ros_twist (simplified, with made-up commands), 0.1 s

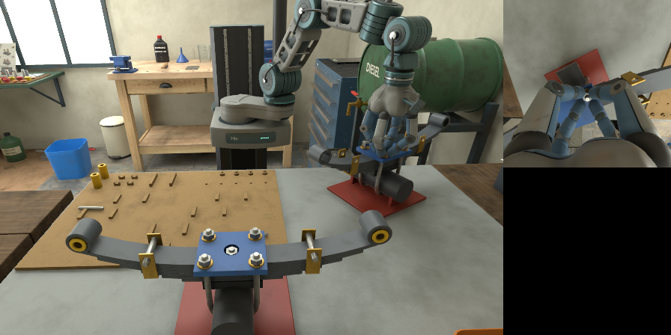R 521 372 166, 0 0 -100, -68 -74 0, 16, tips 0 -18 155, 17 0 155, 0 17 155, -17 0 155. Base. Camera 1216 35 487, -89 1 -46, 2 100 -2

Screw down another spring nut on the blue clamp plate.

twist: {linear: {x: 0.000, y: 0.000, z: 0.031}, angular: {x: 0.00, y: 0.00, z: 0.00}}
gripper: {position: 0.016}
thumb: {thumb_x: 0.000, thumb_y: 0.000, thumb_z: 0.000}
index: {index_x: 0.000, index_y: 0.000, index_z: 0.000}
middle: {middle_x: 0.000, middle_y: 0.000, middle_z: 0.000}
ring: {ring_x: 0.000, ring_y: 0.000, ring_z: 0.000}
cmd_vel: {linear: {x: 0.000, y: 0.000}, angular: {z: 0.00}}
